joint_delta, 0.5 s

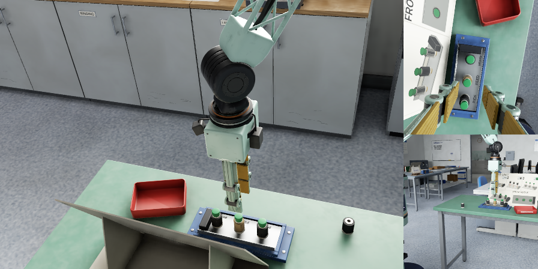R joints -37 49 97 -1 35 38, 685 480 145, -1 -2 -100, -1 -100 2, 51. Torso joints 224. Camera 435 1161 921, 34 -70 -63, -93 -35 -11

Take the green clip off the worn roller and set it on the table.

R504501508518481481475
